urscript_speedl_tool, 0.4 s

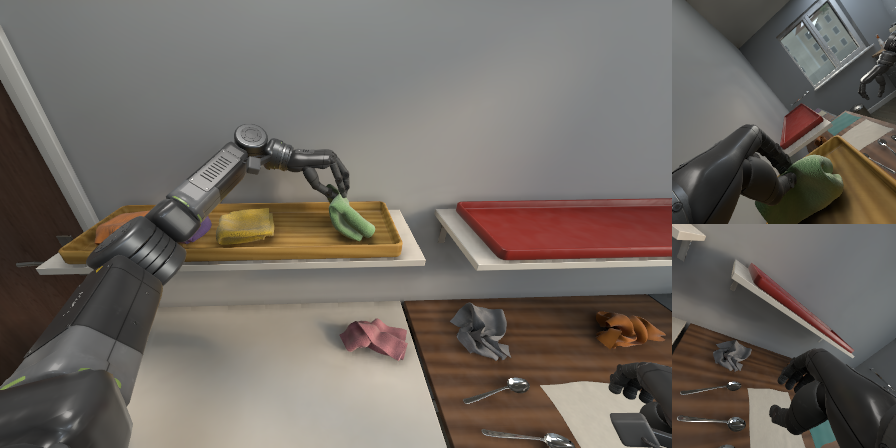R 423 430 210, 15 94 30, 43 -34 84, 30, tips 15 24 124, 21 69 125, 4 69 125, -12 70 121, -28 72 110. L 10 253 582, 56 83 0, -83 56 1, 3, tips 17 -34 123, 21 -52 126, 5 -53 127, -12 -47 122, -28 -49 109. Base. Head 27 30. Camera 732, 0 50 87, 100 0 0

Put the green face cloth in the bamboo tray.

speedl(in_tool([0.000, 0.000, 0.000, 0.00, 0.00, 0.00]), a=5) # right
rq_move(173) # right
set_thumb([0.000, 0.000, 0.000]) # right
set_index([0.000, 0.000, 0.000]) # right
set_middle([0.000, 0.000, 0.000]) # right
set_ring([0.000, 0.000, 0.000]) # right
set_little([0.000, 0.000, 0.000]) # right
speedl(in_tool([0.001, 0.021, -0.010, 0.08, 0.00, 0.00]), a=5) # left
rq_move(255) # left
set_thumb([0.000, 0.000, 0.000]) # left
set_index([0.000, 0.000, 0.000]) # left
set_middle([0.000, 0.000, 0.000]) # left
set_ring([0.000, 0.000, 0.000]) # left
set_little([0.000, 0.000, 0.000]) # left
set_base([0.000, 0.000, 0.000])
set_head([0.00, 0.00])
